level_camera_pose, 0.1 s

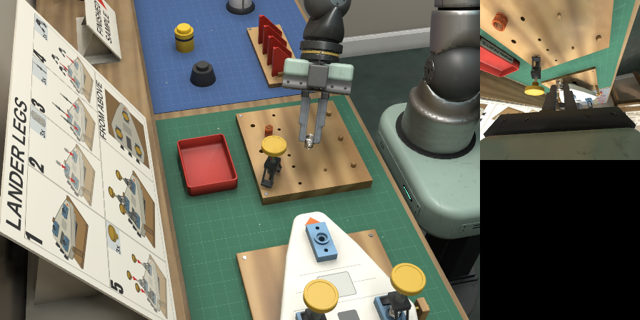R 125 680 707, -11 75 -65, 99 0 -16, 13. Camera 796, 1 72 69, 100 -1 0
R531670427489575435599500484013

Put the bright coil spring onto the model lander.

R532666415488574434598500483000
